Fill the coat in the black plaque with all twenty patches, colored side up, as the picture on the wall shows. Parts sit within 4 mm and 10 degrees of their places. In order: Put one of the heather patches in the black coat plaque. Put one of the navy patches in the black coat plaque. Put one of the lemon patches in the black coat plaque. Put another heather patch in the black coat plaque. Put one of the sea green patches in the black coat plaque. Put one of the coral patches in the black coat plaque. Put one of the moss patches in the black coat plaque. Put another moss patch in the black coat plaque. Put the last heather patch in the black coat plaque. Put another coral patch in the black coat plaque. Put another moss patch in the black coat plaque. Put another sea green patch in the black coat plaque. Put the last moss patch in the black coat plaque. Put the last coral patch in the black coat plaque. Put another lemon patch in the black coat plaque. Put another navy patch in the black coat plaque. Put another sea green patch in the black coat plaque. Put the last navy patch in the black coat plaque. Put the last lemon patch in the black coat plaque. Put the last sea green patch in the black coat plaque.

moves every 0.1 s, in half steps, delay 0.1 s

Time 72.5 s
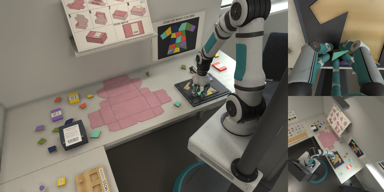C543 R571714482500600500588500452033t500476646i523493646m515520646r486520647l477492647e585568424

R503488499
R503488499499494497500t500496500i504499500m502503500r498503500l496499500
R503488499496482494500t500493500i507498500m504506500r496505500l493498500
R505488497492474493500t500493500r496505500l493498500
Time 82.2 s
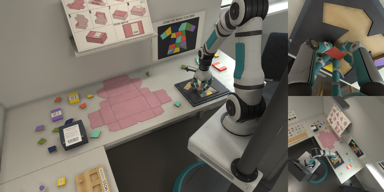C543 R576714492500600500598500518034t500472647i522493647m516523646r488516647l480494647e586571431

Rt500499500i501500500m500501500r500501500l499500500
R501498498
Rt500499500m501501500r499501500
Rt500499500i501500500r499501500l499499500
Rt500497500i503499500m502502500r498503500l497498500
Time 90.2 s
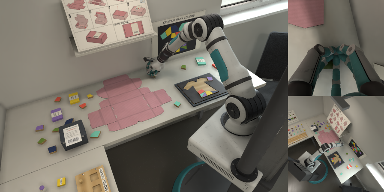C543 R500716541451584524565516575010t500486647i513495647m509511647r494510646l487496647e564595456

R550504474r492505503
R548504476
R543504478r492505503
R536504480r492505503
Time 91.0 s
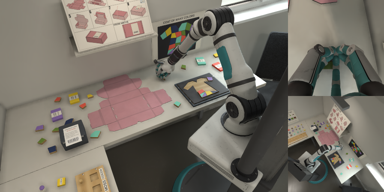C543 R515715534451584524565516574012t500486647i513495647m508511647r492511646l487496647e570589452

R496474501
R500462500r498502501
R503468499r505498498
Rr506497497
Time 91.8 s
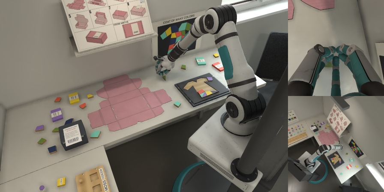C543 R514709534451584524565517574012t500486647i513495647m508511647r491512647l487496647e571587450

R505490497497494489500t500492500i508498500m505507500r495507500l492497500
R508492496497488478500t500491500i510497500m506508500r494508500l490497500
R512496496494484468500t500493500
R517498493490478461500
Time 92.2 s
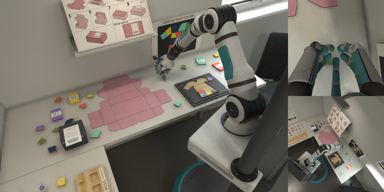C543 R515708533460590519561511578028t500477647i521493646m513518646r487518647l479493647e569587449

R519496494489474456500
R521498494487474456500
R518498495486476460500
R514506496489482469500
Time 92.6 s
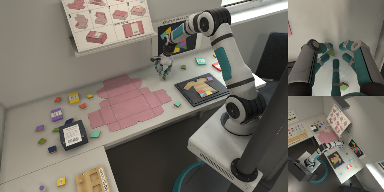C543 R520708532487599505548501588034t500475647i524492646m515520646r485520647l476492647e564591452

R509516497494488481500
R506518496495494490500
hold
R502500501
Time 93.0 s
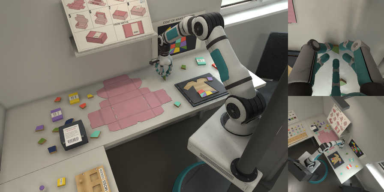C543 R522712531500600500541500591034t500475647i524492646m515520646r485520647l476492647e561595454

hold
hold
R503506497
R504516495500498500500
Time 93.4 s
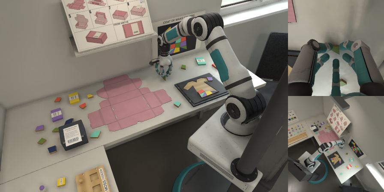C543 R522712531500600500541500591034t500475647i524492646m515520646r485520647l476492647e561595454

R503522497
R503522497
R503518499
R503512499502500501500
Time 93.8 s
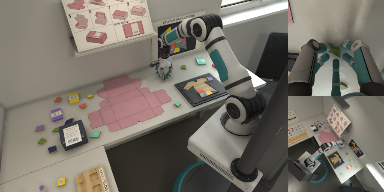C543 R522717531500600499540500592034t500475647i524492646m515520646r485520647l476492647e561597456

R503506499
hold
hold
Rt500503500i498501500m499499500r502498500l502501500
Rt500506500i495501500m497496500r503496500l505501500
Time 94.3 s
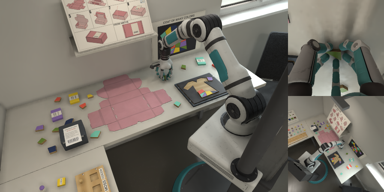C543 R522718531500600500540500592034t500475647i524492646m515520646r485520647l476492647e561597456

Rr503495500
Rt500506500i495502500m497496500r503495500l505501500
Rt500506500i495502500m497496500r503495500l505502500
Rt500501500i495502500m499500500r504495500l501500500
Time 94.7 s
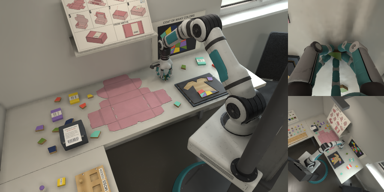C543 R522718531500600500540500592024t500481647i519494647m513517647r488516647l480493647e561597456

Ri495502500r501499499
Ri495502500
Rt500506497i496501497m496495497r504495496l507502497
Rt500507498i496501497m495494497r506493497l508502497
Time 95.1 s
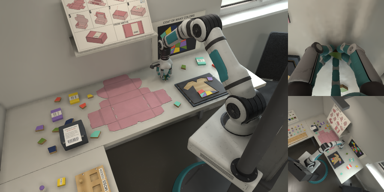C543 R522718531500600500540500592024t500481647i515495648m513517647r488515647l480494647e561597456

R500496500t500506498r506493497
R500486500i497502498
R501474498
R503462499
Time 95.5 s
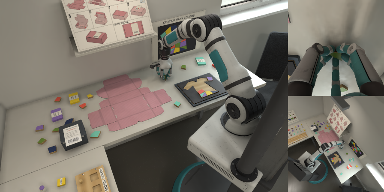C543 R522716531500600500540500592021t500483647i515494646m513516647r489514648l481495647e561596455

R503458499
R503472499
hold
hold
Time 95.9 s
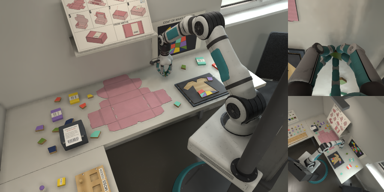C543 R522710531500600500540500592021t500483647i515494646m513516647r489514648l481495647e562594453

hold
R510498495500506500500
R523498489500514500500
R545498479500526500500i497504498r506495497
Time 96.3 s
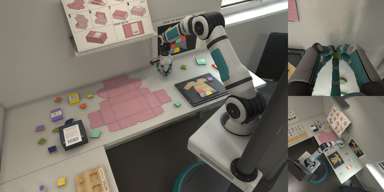C543 R524710530500600500543500590021t500483647i515494646m513516647r489514648l481495647e563593453

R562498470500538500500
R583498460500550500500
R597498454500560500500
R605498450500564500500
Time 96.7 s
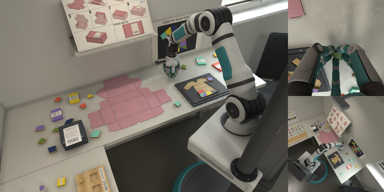C543 R538710523500600500569500573021t500483647i515495646m513516647r489514648l481495647e571584447

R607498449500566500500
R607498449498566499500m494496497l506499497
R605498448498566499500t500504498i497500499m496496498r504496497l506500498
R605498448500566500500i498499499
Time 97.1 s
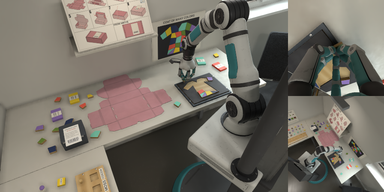C543 R561710513499600500595501531011t500487645i513498645m509513645r494510645l487495645e582576440

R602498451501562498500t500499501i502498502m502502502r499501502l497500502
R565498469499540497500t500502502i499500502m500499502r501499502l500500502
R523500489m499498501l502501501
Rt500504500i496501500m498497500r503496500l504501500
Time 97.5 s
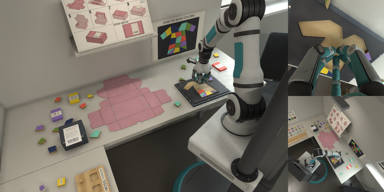C543 R578710505500600500600500494011t500487647i513496647m509513647r493510647l486495647e587573435

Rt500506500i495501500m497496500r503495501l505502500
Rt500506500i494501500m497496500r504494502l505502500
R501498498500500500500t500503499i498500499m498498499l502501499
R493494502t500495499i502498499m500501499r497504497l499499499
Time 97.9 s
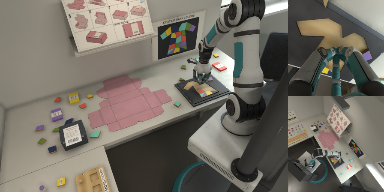C543 R578710505500600500600500495005t500491649i511497648m508511648r495508651l488497648e587573436

R480488508t500491498i506497498m503504498r494508496l495498498
R458476518t500489499i509496499m504506499r492511496l492497499
R436466529t500489499i511496499m506508499r491512498l490497499
R426460535t500490500i510497500m506509500r493510500l490497500
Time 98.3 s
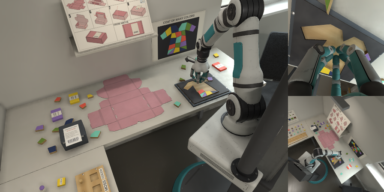C543 R572707508500600500600500495019t500481647i517494646m511514646r490514647l483494646e584573436

R423458536
R440466529
R463478517
R483488507
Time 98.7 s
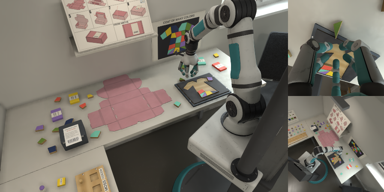C543 R557699515501600500600499495037t500473647i525492646m516522646r485521647l475492646e580575437

Ri501500500
hold
hold
R497504501500506506500t500498500i502499500m501502500r498502500l498499500
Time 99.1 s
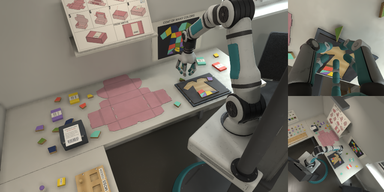C543 R556698515500600500600500495038t500473647i525492646m516522646r485522647l475492646e579575437

R494512506498516514500t500495500i505498500m503504500r497504500l495498500
R489522515494530523500r497504500
R482532522491542533500
R480536523490546537500
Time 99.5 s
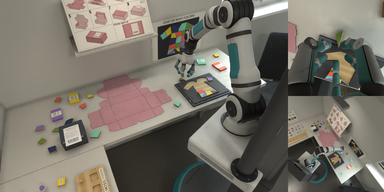C543 R552703518484599497595515474047t500468647i530490646m518526646r482525647l470490646e581578442

R480534521488542536500l499500500
R484524516489532526500
R491514510492520516500
hold
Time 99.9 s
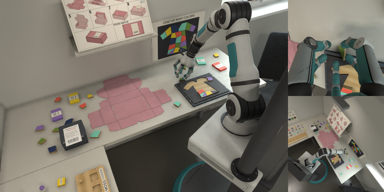C543 R548709522464593496582529450048t500468647i530490646m519526646r481526647l470490647e583583449

R501500498499502504500
R501498498
hold
R501500498
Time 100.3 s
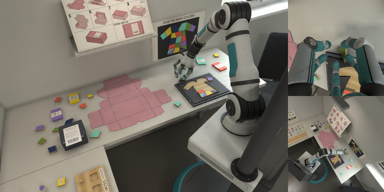C543 R548709522463593496581530449048t500468647i530490646m519526646r481526647l470490647e584583449

R501510498
R501522498
R501522498
R501516498
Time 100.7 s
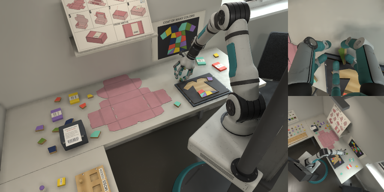C543 R548713522463593496581530450048t500468647i530490646m519526646r481526647l470490647e583585451

R494506498
R486502498
R482500496
R487496496
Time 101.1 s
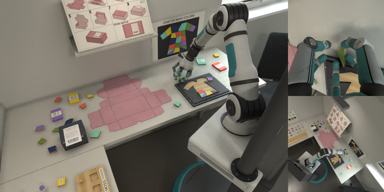C543 R545714522463593496581530450048t500468647i530490646m519526646r482526647l470490647e582586452

R497490497
R506482500
R506468500
R503460499
